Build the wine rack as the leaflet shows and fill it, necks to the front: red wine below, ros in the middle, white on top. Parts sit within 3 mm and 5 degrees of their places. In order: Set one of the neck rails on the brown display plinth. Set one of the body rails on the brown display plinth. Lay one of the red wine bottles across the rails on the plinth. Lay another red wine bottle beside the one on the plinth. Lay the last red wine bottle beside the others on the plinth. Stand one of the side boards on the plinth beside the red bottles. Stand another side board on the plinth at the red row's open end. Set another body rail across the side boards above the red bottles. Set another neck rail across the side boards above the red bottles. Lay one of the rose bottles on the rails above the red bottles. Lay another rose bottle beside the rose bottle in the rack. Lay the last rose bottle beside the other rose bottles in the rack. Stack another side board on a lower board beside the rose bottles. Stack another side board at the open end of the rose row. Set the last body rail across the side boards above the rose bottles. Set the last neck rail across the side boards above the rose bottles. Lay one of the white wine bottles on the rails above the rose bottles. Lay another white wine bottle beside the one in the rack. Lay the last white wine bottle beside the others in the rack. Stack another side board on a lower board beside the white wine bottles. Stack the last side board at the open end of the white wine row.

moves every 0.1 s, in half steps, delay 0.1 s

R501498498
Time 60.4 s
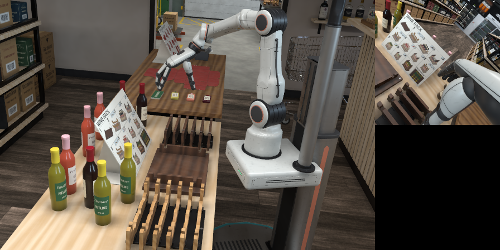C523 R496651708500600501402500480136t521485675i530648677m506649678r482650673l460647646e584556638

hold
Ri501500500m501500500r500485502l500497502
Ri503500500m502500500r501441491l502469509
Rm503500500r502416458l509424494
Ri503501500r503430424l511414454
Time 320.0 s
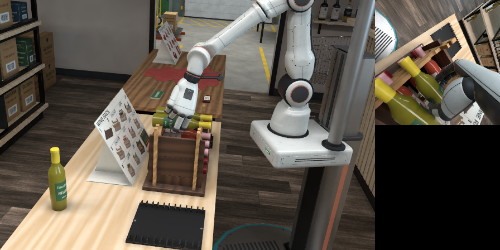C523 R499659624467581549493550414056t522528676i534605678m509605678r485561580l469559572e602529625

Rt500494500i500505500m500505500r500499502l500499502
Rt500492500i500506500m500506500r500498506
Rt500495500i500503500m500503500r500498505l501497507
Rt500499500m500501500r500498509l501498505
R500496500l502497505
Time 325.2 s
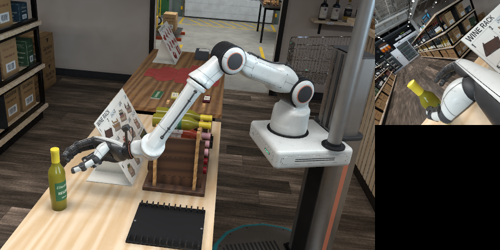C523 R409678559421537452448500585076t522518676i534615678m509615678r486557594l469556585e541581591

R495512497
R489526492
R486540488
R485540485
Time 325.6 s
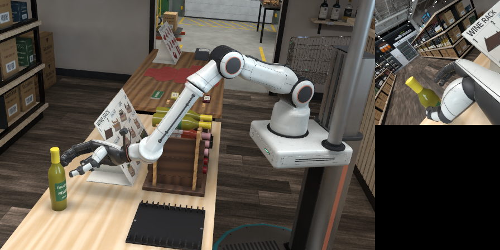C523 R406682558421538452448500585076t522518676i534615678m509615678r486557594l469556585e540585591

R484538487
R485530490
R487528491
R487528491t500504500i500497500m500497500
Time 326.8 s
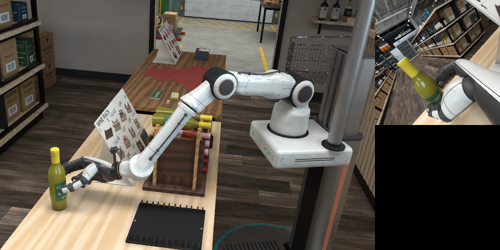C523 R400696553421537452448500585059t521524676i533605678m509605678r486557594l470556585e536603588

Ri501500500m500495500
Rt500501500i500499500m500499500
Rt501516498i499492498m500494498r500500497l500500498
Rt502531494i498484497m500487496r500500496l500500496
Rt503540489i498479495m499481493r500500496l501500496
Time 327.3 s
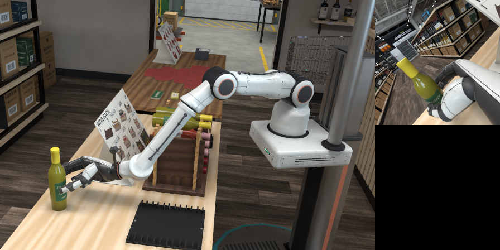C523 R400696553421537452448500585052t521529676i534602678m509602678r486557593l470556583e536603588

R502494501r500500496l501501496
R502478501t503540489i498477495m499479493r500500496l501501496
R501458503498502499500r500501496
R505436507491508500500t506540488r500501496l500501497
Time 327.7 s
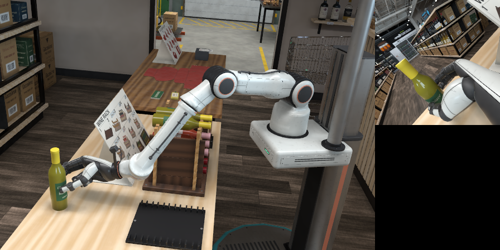C523 R400694553421538452448500585050t518530676i534601678m508601677r486557587l470557578e536602588

R516426513483516498500t508541488r500501496l500501497
R528432519472524492500
R536438526464532490500t508541488r500501496l500501497
R543448529462536491500
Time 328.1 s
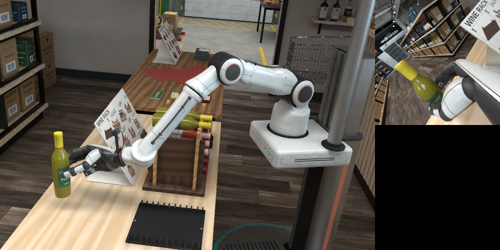C523 R404681556416534458461516591050t519529676i534600678m509601677r486558583l470558575e540589587

R548454529462538491500
R548456529463538490500t508541488r499502499l500501499
R549454528463538490500
R551452529462538491500
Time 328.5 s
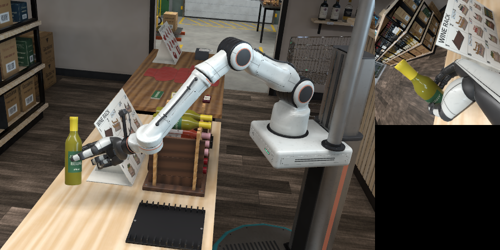C523 R414671563408531474489544589050t519529676i534601678m509601677r486559580l469559573e547576587

R551450531463538492500t508541488i497478494r500502499
R551450531463538492500
R552450529462538491500
R551448531462538491500
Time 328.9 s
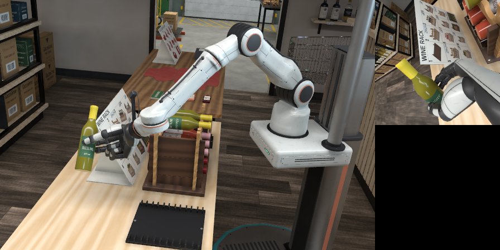C523 R425662570405532493517567572050t521530676i533601678m509600677r486561579l469560572e554564589

R550448533463536492500
R550450533463536494500
R552452534461538493500
R552452534460538490500
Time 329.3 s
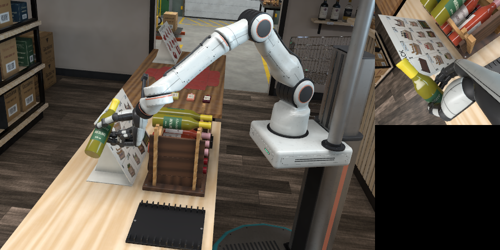C523 R437652577408537510538582542050t521530676i533601678m509600677r486561579l469560572e562553595

R552454534460538490500
R554456535462538491500
R554458535462536491500
R552458534461536493500
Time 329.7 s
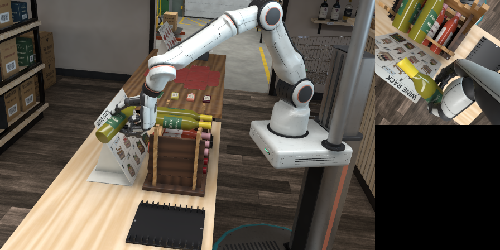C523 R449644585415548522550586504050t522530676i533602678m509600678r486561579l469560572e570544603

R553462532461538493500
R555466533462538491500
R556468536462536491500
R556472536462538491500
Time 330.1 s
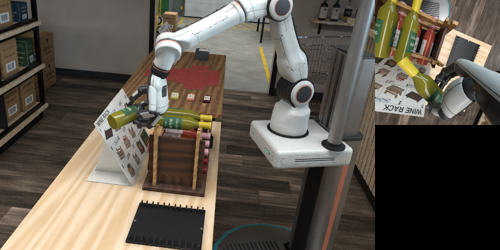C523 R461638592426561529551579465050t523530676i533602678m509600678r486561579l469560572e580537612

R557478534462538491500
R556482531462538491500
R556486531463540492500t502540488
R555492529463540492500
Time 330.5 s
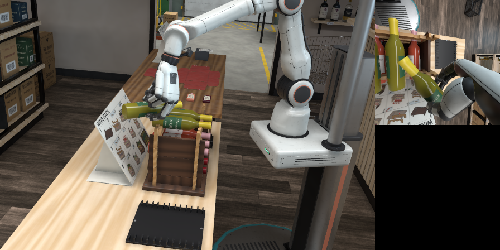C523 R474635599439574529540560431050t524530676i533602678m509600678r486561579l469560572e591532620

R557496525463540492500
R555502520463540492500
R555508515466540491500
R553516512467538490500
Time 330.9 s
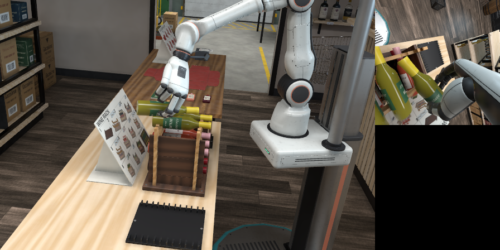C523 R487636603452585523517535408050t524530676i533602678m509600678r486561579l469560572e602529624

R549522510469538491500
R538536509474532493500
R529546506482524495500t501541488m500481494
R516544504490514497500
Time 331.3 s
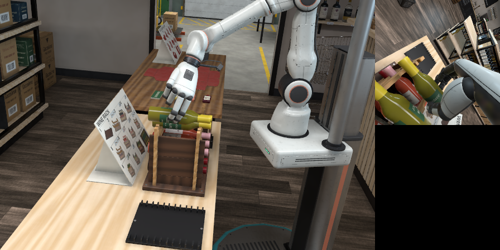C523 R497644605463592515493513401050t524529676i533602678m509600678r486561579l469560572e608528626

R507534499
R503516499
hold
R504494502
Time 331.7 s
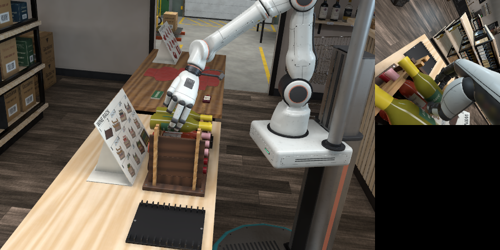C523 R498651605464592514489511401050t523530677i534601678m509600678r486561579l469560572e606529626

hold
R502496501
R499504502501496503500t500541488
R496512503500492504500
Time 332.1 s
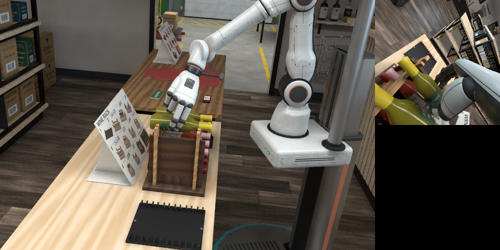C523 R498651605464592514490511401050t523530677i534601678m509600678r486561579l469560572e606529626

R499516502
R502516501
R504514502
R502512501
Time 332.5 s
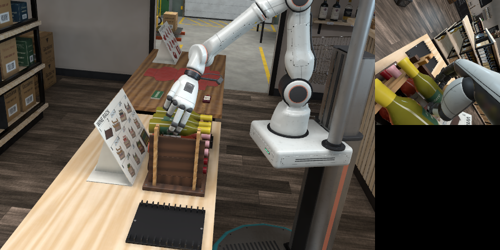C523 R497656605462592513493511401050t521530676i534601678m509600678r486561579l469560572e602529626

hold
R503498499
hold
hold
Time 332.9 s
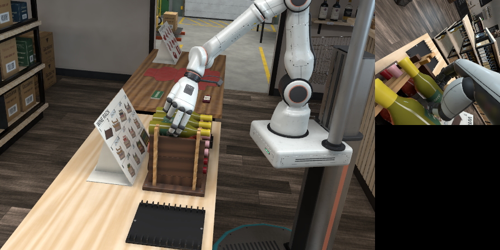C523 R497657605462592513492511401050t522530676i534601678m509600678r486561579l469560572e601529626

R504496500
R504500500t501531492i498483496m499485495
Rt500511498i499494499m500495498
Rt500499500i500501500m500501500
Rt500499500i500501500
Rt500498500i500502500m500502500
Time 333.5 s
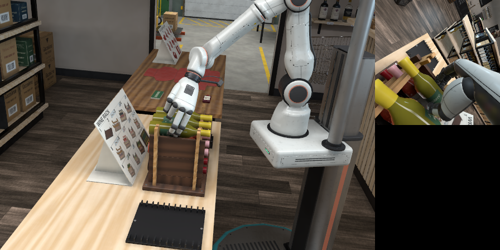C523 R497657605462591513492511401052t522528677i533602679m509601678r486561579l469560572e601529626

Rt500498500i500502500m500502500
Rt500495500i500506500m500507500r500499502l500499502
Ri500507500m500506500r500500505l500500504
Rt499494500r500499506l500498505
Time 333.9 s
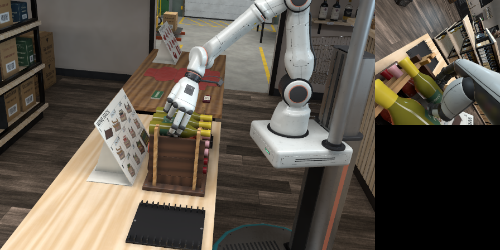C523 R497657605462592513492511401056t522528676i533604678m509606678r486561581l469559573e601529626

Ri501508500m500500499r500495507l501497508
R500496500i501508500r500496506
R500482500t499493501i501509500r500498506l501500504
R499464497t500496500i501501500m500497500r500500505l501499504
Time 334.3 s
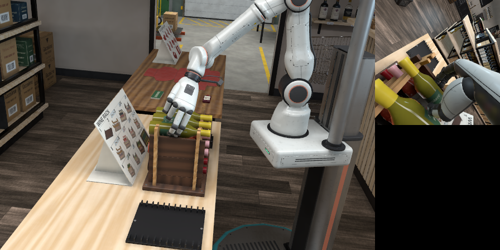C523 R497657605462592513493511401058t521527676i533606678m509607678r486557589l469556582e601529626

R499452497t500499500i500490500m500492500
R501448498i500488500m500489500
R504448513496508500500i500489500m500488500
R508452536491518500500i500489500m500489500
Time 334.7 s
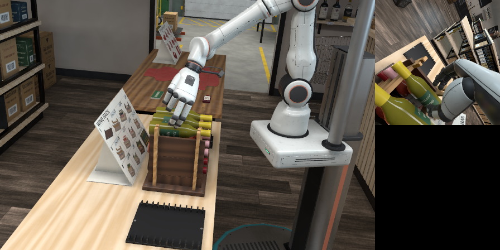C523 R497646605462591512492510401054t521524676i534600678m509598678r486557593l470555585e607529626

R513466566487530500500i500489500m500495500
R516482590483540498500i500495500m500495500
R519492602480546499500t500502500i499500500m499500500
R517498610482550500500t501518498i499494498m499493498r500501498l500501498
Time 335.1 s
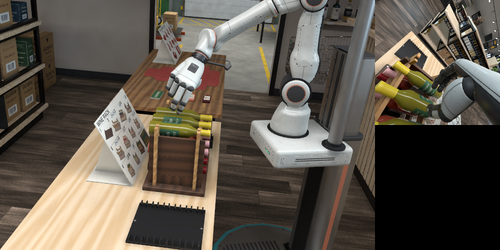C523 R500640620465593510467498405044t521525676i534589678m509590678r486557593l470555585e616528625

R521502612486552497500t500504500i500498500m500498500r500501500l501500500
R525506612487552495500t500505501r500500501
R530512612488554496500t499505501i500501501l500500501
R534522612489552494500t500512500
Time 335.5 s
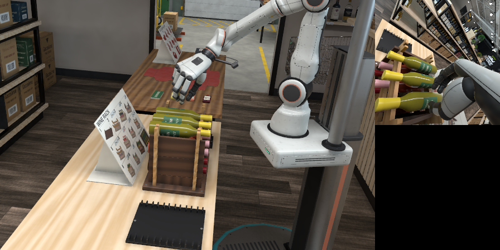C523 R505640645470595510434487426033t521532677i534587678m509587678r486557594l470555585e619528623

R539536611491552491500t501509498i499496499m500497499r500500499l500500499
R542548605490550488500t502522494i498489497m499489496r500501496l501500496
R542560601490546488500t500503500i500501500m500501500r499500500l501500500
R542570596490542488500t499498502l500500501
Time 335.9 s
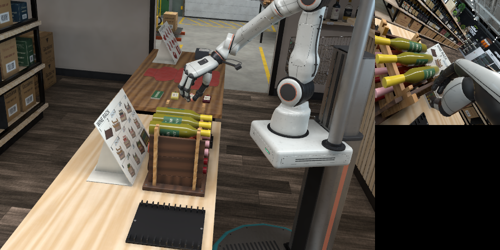C523 R515649669480598509411485458008t523552673i532580676m508580675r486557591l470556583e616528624

R542576592491540486500t499493502i501504501m501504501r500500502
R542576592491540486500t501510497i500494498m500494498r500501497l500500498
R543578590491540486500t500503500i501500500m500499500r500501500l501500500
R541578587493540487500t501508499i500498500m500498500r500500497l501501497
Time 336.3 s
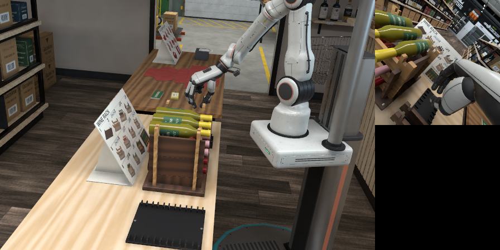C523 R524665689491600503401491488009t522552674i533582676m509582676r486557592l470556583e607529636

R532574569497534489500t499493503i500505502m500505502r500500502l500500502
R522568548499524493500
R513556523502512496500
R505540507504504497500t500497500r500500501
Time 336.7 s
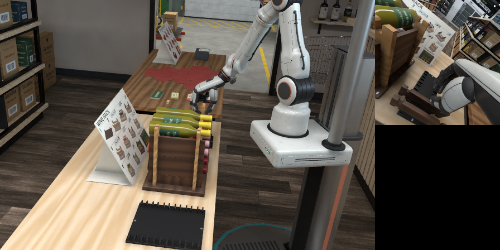C523 R531681702497600499401497510018t521547677i533586678m509586678r486557593l469556585e599534652

R503520499l501500500
R501504498
hold
hold
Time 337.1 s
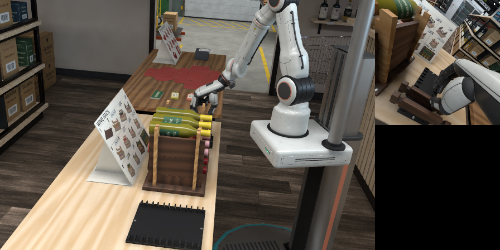C523 R531685703498600500401498511020t521546676i533586678m509587678r486557594l470556585e596536655

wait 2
R499500497
R498500495
hold
R501500498
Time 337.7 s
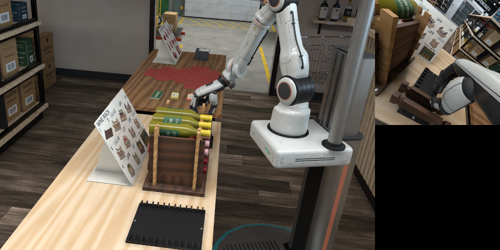C523 R531685702498600500401498511020t521546676i533586678m509587678r486557594l470556585e596535655

hold
hold
R501514498
R503528499
R503530499
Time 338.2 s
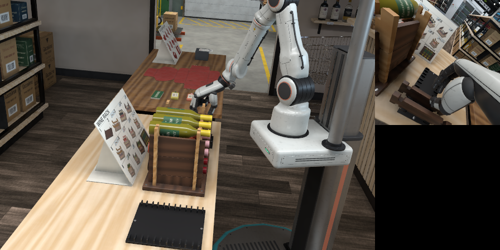C523 R531686702498600500401498511020t521546676i533586678m509587678r486557594l470556585e596536656

R503524499
R501522498
R500522500t500502500i500499500m500499500
R500520500t500504499i500498499r500500499l500500499
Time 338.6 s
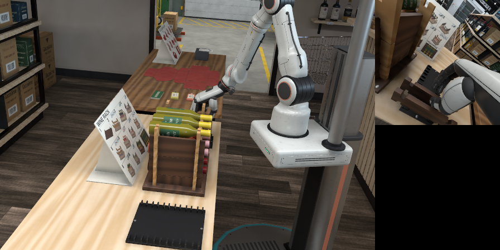C523 R532693702498600500401498511020t521546676i533586678m509587678r486557594l470556585e593539661

R501516498t500502500i500498500m500498500r500499500
R501508498t500504500i500496500m500495500
Rr500500501
Rt500503500i500495500m500495500l500500501
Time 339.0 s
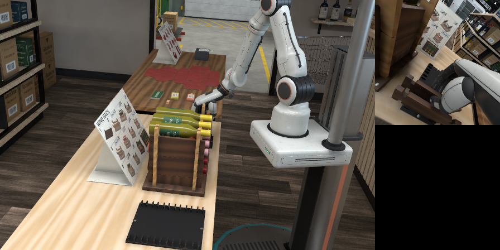C523 R531697702498600500401498511014t521549676i533584678m509584678r486557594l470556584e591541664

Rt500501500i500495500m500499500
Rt500499500i500495500
Rt501514496i499494498m500494497r500500498l501500498
Rt503530488i497488494m499486493r500500496l501501496
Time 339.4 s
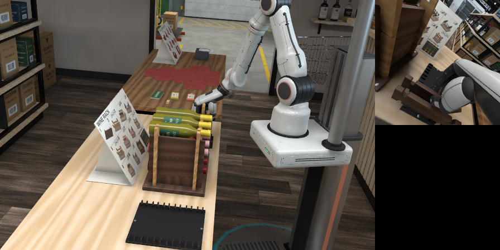C523 R531696702498600500401498511010t521549677i534580679m509581678r486557594l469556585e591541664

R501496498t505542481i496483491m499482490r500500496
R501480498t505539483i496481492r500500496l501501496
R501462498m498481491r500500496l501501497
R500450500r500500496l501501497
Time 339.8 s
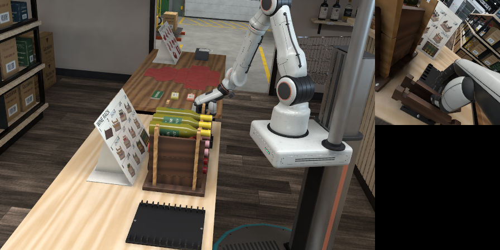C523 R532695702498600500401498510006t522553675i533580678m510580677r486557590l470557581e592540663

R498446499i497480492r500501496l500501497
R493442496499494502500i497480491r500501496l500501497
R482438495499486502500
R466436491499472502500r499501496l500501497
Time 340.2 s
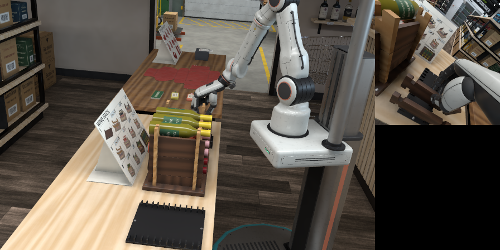C523 R531683702497600501400497509005t522553676i534580678m508580678r486558585l470558576e597535654

R451432486499460502500
R448422478500452500500
R450410470498446499500r500502498l500500498
R447404463500446500500
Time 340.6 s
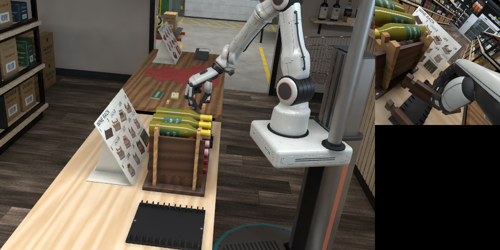C523 R521668699496600501402496481005t522553676i534580678m508580678r486558581l469559574e598533649

R438400459500446500500
R434400450499448502500r499502499
R434404441499452502500
R443410428497454501500
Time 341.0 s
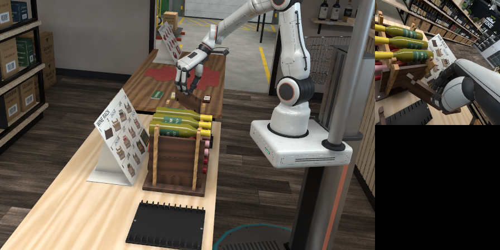C523 R508646690496600501418497444005t522553676i534580678m508580678r486560580l469559572e597533646

R458414417496452500500
R482426414496450498500
R503440416499448497500
R522454423497444496500
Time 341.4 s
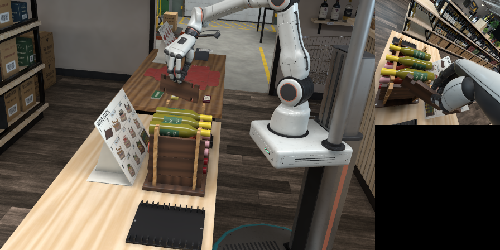C523 R499628673496600500443498418005t522553676i534580678m508580678r485561579l469559572e594532642

R535470437497446496500
R536488453497454496500
R530504464497462494500
R517520480497478494500
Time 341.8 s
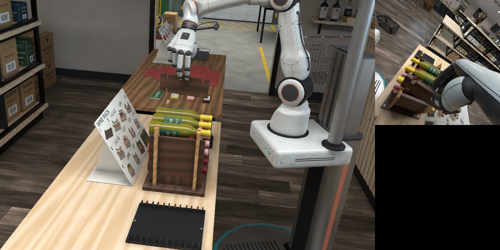C523 R506621659497600500479499402005t522553676i534580678m508580678r485561579l469559572e594532639

R506530492497492496500
R504522497
hold
R503498499498500499500
